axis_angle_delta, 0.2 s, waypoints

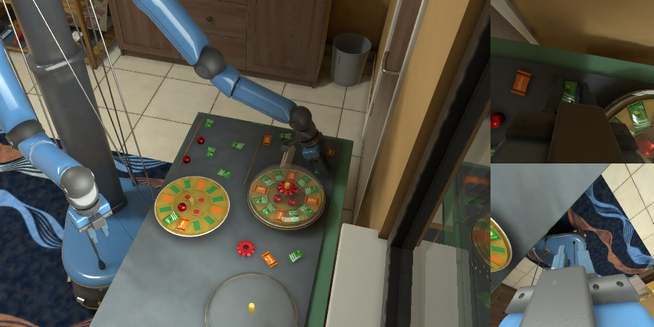R 460 -180 121, 0 0 -100, 5 -100 0, 23. L 623 536 35, 38 27 -89, 58 -81 0, 34. Base. Camera 1272 -319 1211, -52 42 -74, 62 78 0

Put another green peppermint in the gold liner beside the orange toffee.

right position: 0.0 0.0 0.0
left position: 0.0 0.0 -0.7; gripper: 3.1
